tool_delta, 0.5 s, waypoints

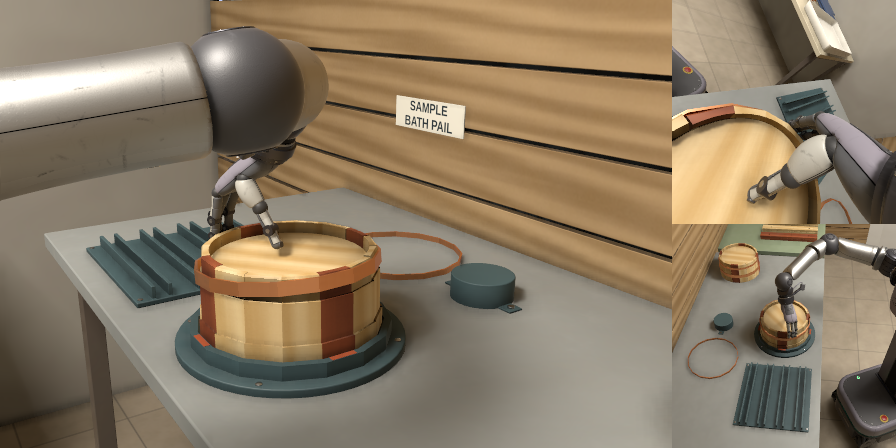R -111 270 812, 16 98 -11, -81 19 56, 81, tips 13 -11 103, 17 89 104, 4 92 105, -11 90 102. Base. Camera 380, 0 29 96, 100 0 0

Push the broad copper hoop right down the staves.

R500492475479500500500t500500500i501500500m500497500r500500499 B500500500
